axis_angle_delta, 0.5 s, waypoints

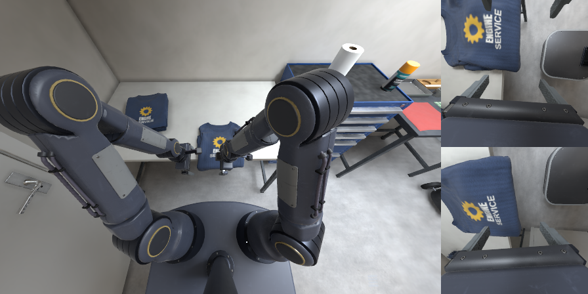R 373 -4 936, 24 22 -95, -97 0 -25, 110. L 373 141 936, 24 -21 -95, -97 0 -25, 110. Base. Head 0 57. Camera 42 1 1588, 54 0 -84, 0 -100 0

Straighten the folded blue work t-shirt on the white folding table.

right position: 0.6 -5.6 -3.5; rotation: 0.56 -0.79 0.25 18.0
left position: 0.6 -7.9 -3.3; rotation: -0.56 -0.79 -0.25 18.1
base: 0.0 0.0 0.0
